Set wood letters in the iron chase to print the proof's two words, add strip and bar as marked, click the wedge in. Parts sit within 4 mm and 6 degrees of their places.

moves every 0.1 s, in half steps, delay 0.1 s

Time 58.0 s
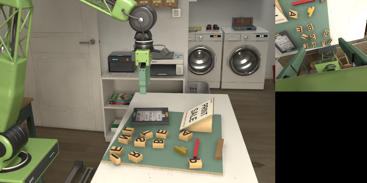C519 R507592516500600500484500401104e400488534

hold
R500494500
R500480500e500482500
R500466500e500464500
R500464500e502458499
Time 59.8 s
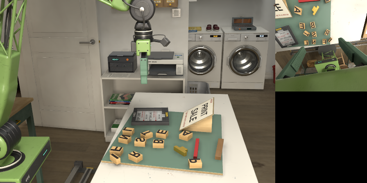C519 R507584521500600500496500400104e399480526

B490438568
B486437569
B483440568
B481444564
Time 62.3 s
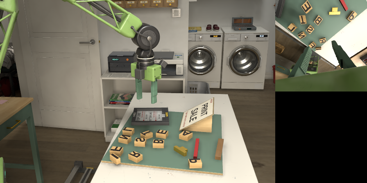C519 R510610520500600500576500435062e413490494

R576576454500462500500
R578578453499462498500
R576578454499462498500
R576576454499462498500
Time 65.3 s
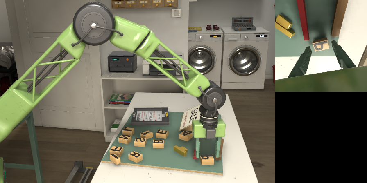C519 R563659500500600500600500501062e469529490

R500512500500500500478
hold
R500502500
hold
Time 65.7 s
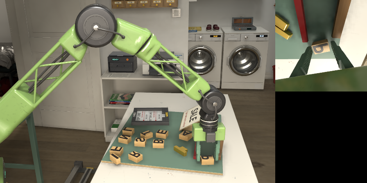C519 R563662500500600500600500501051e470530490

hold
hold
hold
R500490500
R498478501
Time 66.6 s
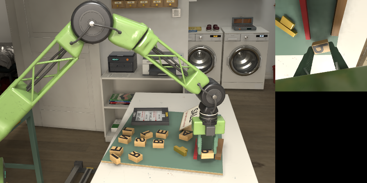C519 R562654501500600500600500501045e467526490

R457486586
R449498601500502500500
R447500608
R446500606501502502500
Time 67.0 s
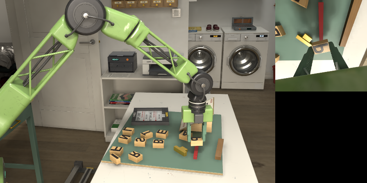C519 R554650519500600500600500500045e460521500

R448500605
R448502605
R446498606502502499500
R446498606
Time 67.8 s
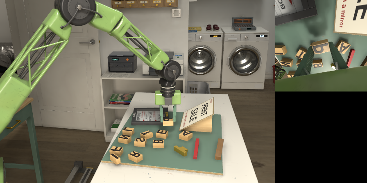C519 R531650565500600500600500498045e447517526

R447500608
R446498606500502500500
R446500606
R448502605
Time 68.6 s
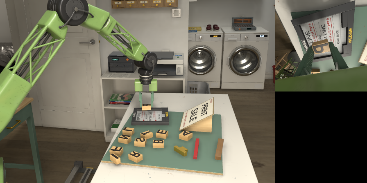C519 R508651612500600499600500495045e435521552

R480510544
R491508519
R497504505
hold
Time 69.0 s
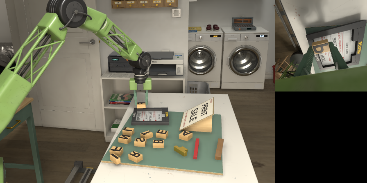C519 R502653623500600500600500494045e433524558

hold
hold
R502506499
R504514499498502501500
R502522499
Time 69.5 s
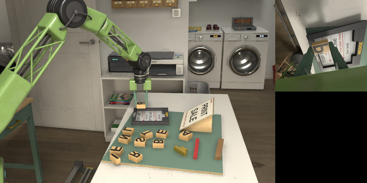C519 R502654623500600500600500494045e433524559

R500524500500500500500
R498520501
R499518502
R497512505
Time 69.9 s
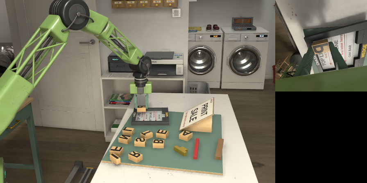C519 R502659623500600500600500494045e435526560

R497506503
R499502502
hold
hold
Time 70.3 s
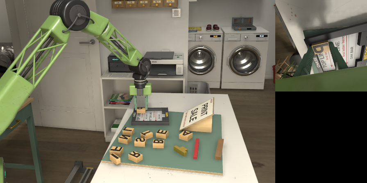C519 R502660624500600500600500494045e435527561

R500500500
R500500500500500500510
R500500500500500500505
hold
hold
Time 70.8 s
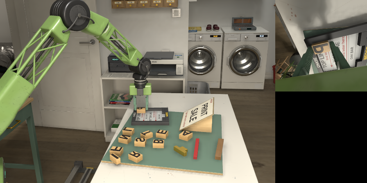C519 R502660624500600500600500494050e435527561

R500498500
R500490500
R499480498
R499466484500502500500
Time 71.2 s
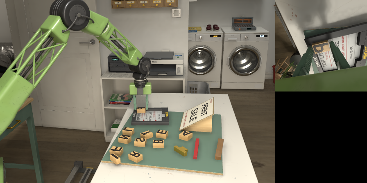C519 R502659624500600500600500494050e435527561

R497460463500506500512
R496468432500512500500
R496486405500516500500
R496496390500518500500
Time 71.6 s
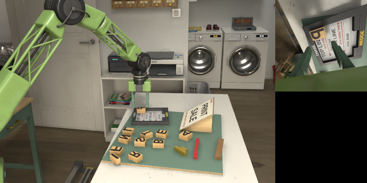C519 R501652613500600500599500487062e432520554

R493498387500520500500
R492500385500520500500
R494498385500518500500
R494500385498518501500
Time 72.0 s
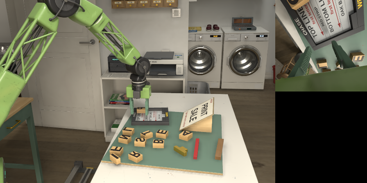C519 R500652588500600501596500473062e430511540

R494500385499520502500
R494500385501520502500
R494498383500518500500
R492500385498518501500
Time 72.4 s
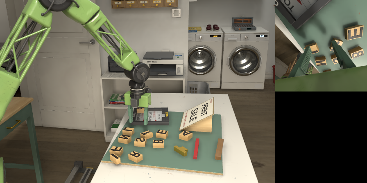C519 R499652562500600501591501459062e430505525

R492500385498520501500
R494500385498520501500
R494500385498520501500
R494504385498518501500
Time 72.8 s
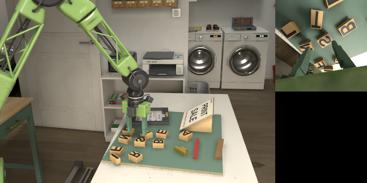C519 R497652537500600501584501446062e428500511

R496508389500518500500
R495514401499516498500
R495520420498514501500
R498516452498508501500
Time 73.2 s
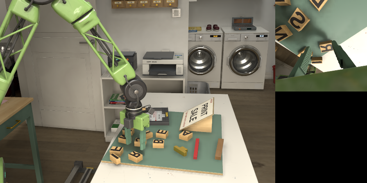C519 R496654514500600501576500436062e429498498

R498510480
R499504496
hold
R500500500500502500500
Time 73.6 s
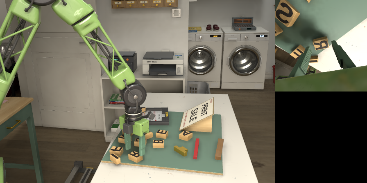C519 R495656509500600500575500434062e430498495

R500500500
hold
R501504502
R501510502
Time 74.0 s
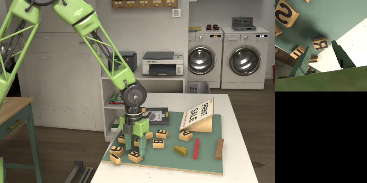C519 R496656509500600500574500433062e430499495

R500518500
R500522500
R498520501
R500514500500500500478
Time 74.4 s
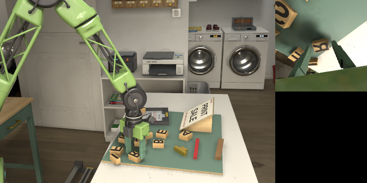C519 R496660509500600500574500433062e433500496

R500506500
hold
hold
hold
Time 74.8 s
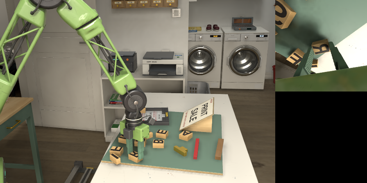C519 R496662510500600500574500433045e434501496

hold
R500498500
R500490500
R500478500
R499460504500502500500
R500450513500508500500
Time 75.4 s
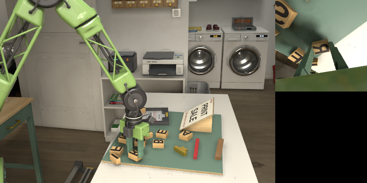C519 R495659510500600500574500433045e432500496

R503456537500526500500
R505474563500544500500
R507490584500554500500
R505496593500560500500
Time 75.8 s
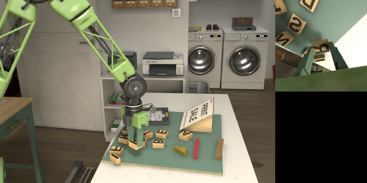C519 R496651517500600500560500420045e426497499

R506500594500562500500
R506500594500564500500
R505500593502564499500
R506500594502564499500
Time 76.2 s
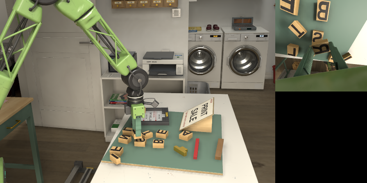C519 R497650538500600499518499402045e427499510

R506500596502566499500
R505500599502566499500
R505500599500566500500
R507502598500566500500
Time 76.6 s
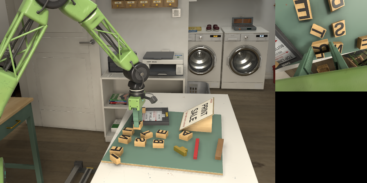C519 R498650559500600500469500405045e428503521

R507502598502566499500
R504498597502568499500
R505500599502568499500
R506502603500568500500
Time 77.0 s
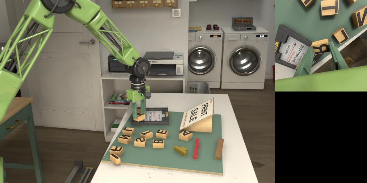C519 R500650581500600500426500433045e429508534

R506504603500570500500
R505506601502568499500
R504510591502562499500
R505514578502554499500
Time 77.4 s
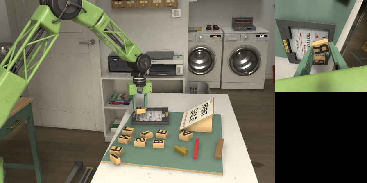C519 R501651603500600499402500478045e431515547

R503514551500534500500
R503506522500516500500
R502504506
R500502500
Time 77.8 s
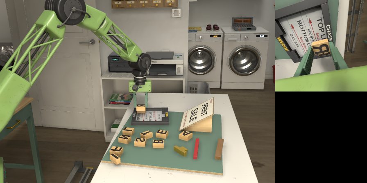C519 R502653615500600499400500506045e432521554

hold
hold
R500506500
R501512502
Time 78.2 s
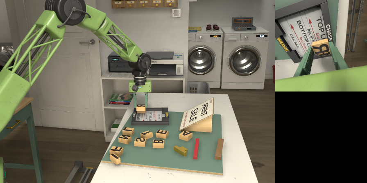C519 R502653615500600500400500506045e433521554

R501520502501500498500
R500524500
R498522501500500500500
R499518502
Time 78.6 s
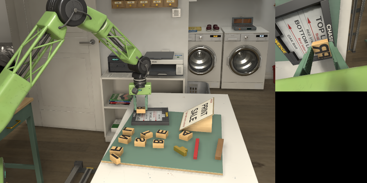C519 R502657615501600500400501506045e433522555

R497512503
R497506503
hold
hold
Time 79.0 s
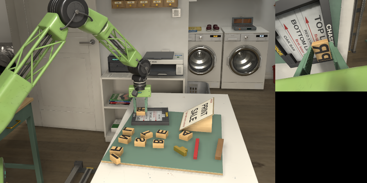C519 R501660616501600500400501506045e434523556

hold
R498500501500500500510
R498500501500500500505
hold
hold
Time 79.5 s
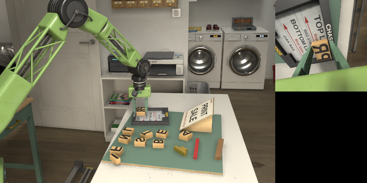C519 R501660616501600500400501506050e434523557

R500496500
R500486500
R500472492
R495460476500504500500
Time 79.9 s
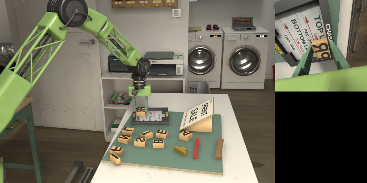C519 R501658616501600500400501506050e434523556

R489464451500512500512
R481478422500518500500
R476492401500520500500
R473496391501522502500
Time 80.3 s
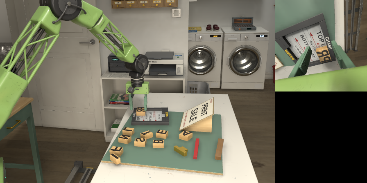C519 R498652603501600500401501516062e430515548

R475498390499524502500
R475500390498524501500
R473500389498524501500
R473500389500524500500
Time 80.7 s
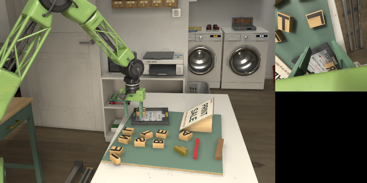C519 R492652578500600500406500534062e426507534

R475500390500524500500
R473498389498524501500
R473500389498524501500
R473500389499522502500
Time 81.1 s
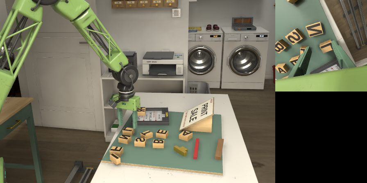C519 R486652554500600500414500550062e422499521

R475500390501522502500
R475500390500524500500
R475500390498524501500
R473506391498524501500
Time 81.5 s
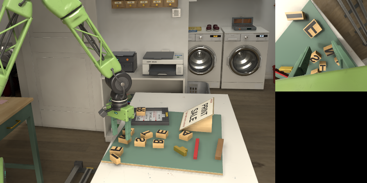C519 R480652530500600501424500565062e419494507

R476512399498522501500
R480516412498518501500
R488520439498512501500
R493516469498506501500
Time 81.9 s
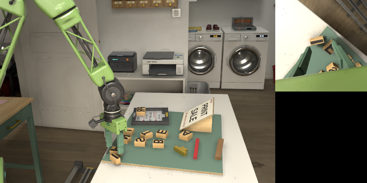C519 R475655509500600500435500576062e418492495

R497508489
R499504496500502500500
hold
hold
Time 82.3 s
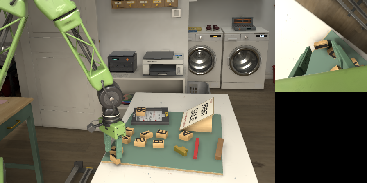C519 R475656506500600500437500577062e419492494

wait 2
R502504499
R502510499
R502516499
R500520500
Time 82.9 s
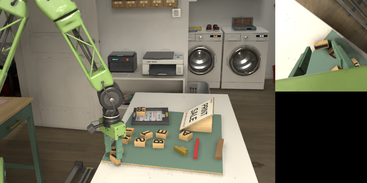C519 R475657506500600500437500577062e420493494

R500518500
R500512500
R500506500
hold
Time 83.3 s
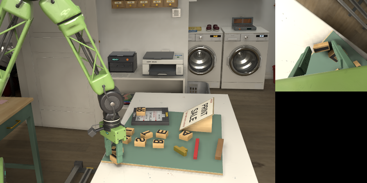C519 R475661506500600500437500577062e424495494

hold
R500500500499500498478
hold
hold
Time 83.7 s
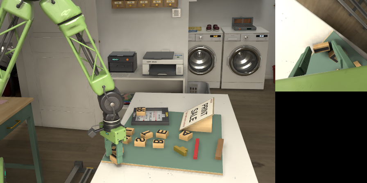C519 R475661506500600500437500577058e424495495

hold
hold
hold
R500494500
R500484500
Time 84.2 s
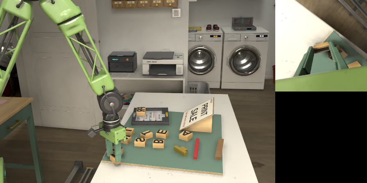C519 R475661506500600500437500577045e424495495

R501470502
R502454506501498502500
R505452524500494500500
R513464548500488500500
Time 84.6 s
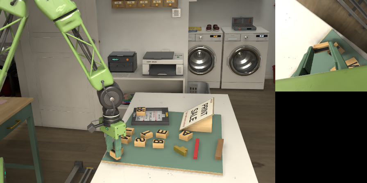C519 R475655507500600500436500577045e418492494

R521482575498482501500
R525494595500478500500
R526498607500476500500
R529500608500474500500
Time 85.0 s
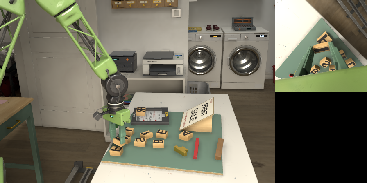C519 R479650522500600499427501568045e416492501

R529502610502474499500
R529500608502474499500
R527500609502476499500
R529500608502476499500
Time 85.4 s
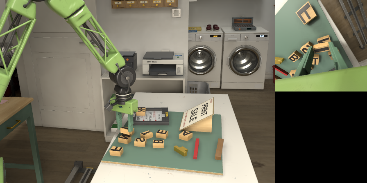C519 R485650546500600499415501553045e420497514

R529502608500474500500
R529500608500474500500
R527500609502476499500
R528500606502476499500
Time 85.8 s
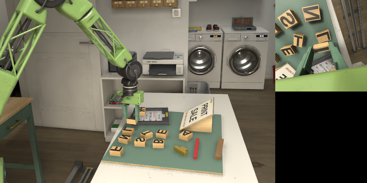C519 R492650570500600499406501535045e424503528

R528502606502474499500
R529506608502474499500
R526510601502478499500
R522514585500480500500
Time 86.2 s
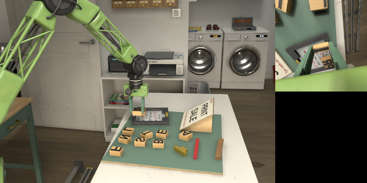C519 R498650594500600499401500517045e428511541

R514514559500486500500
R507510531502494499500
R503506511502498499500
hold
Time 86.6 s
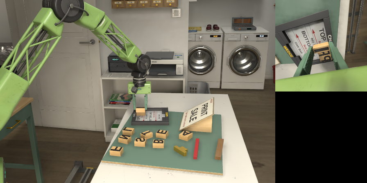C519 R501653607500600499400500506045e432518550

hold
hold
R500504500
R500512500
R500520500
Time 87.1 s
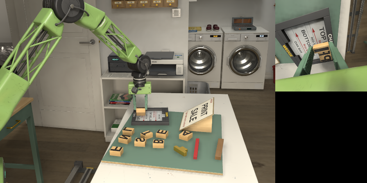C519 R501654608500600500400500506045e432518550

R500524500
R498522501
R497518503
R497512503
